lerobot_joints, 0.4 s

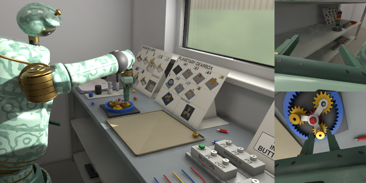R joints 116 -9 -105 56 -104 97 -131, 589 73 829, 0 0 -100, 27 96 0, 33. L joints -33 20 20 88 164 -89 59, 232 310 607, 69 -72 -7, -71 -66 -25, 110. Torso joints 163. Base. Camera 24 -1100 1276, 45 84 -30, 88 -47 1
{"right_j1.pos": 115.6, "right_j2.pos": -8.6, "right_j3.pos": -105.1, "right_j4.pos": 56.1, "right_j5.pos": -104.0, "right_j6.pos": 97.1, "right_j7.pos": -131.5, "right_grip.pos": 30, "left_j1.pos": -33.0, "left_j2.pos": 19.7, "left_j3.pos": 19.7, "left_j4.pos": 88.1, "left_j5.pos": 163.8, "left_j6.pos": -89.1, "left_j7.pos": 58.9, "left_grip.pos": 100, "t1.pos": 162.7, "forward.pos": 0.0, "left.pos": 0.0, "turn_left.pos": 0.0}

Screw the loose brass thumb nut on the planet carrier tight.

{"right_j1.pos": 115.6, "right_j2.pos": -8.6, "right_j3.pos": -105.1, "right_j4.pos": 56.0, "right_j5.pos": -103.9, "right_j6.pos": 97.1, "right_j7.pos": -132.7, "right_grip.pos": 0, "left_j1.pos": -33.0, "left_j2.pos": 19.7, "left_j3.pos": 19.7, "left_j4.pos": 88.1, "left_j5.pos": 163.8, "left_j6.pos": -89.1, "left_j7.pos": 58.9, "left_grip.pos": 100, "t1.pos": 162.7, "forward.pos": 0.0, "left.pos": 0.1, "turn_left.pos": 0.0}
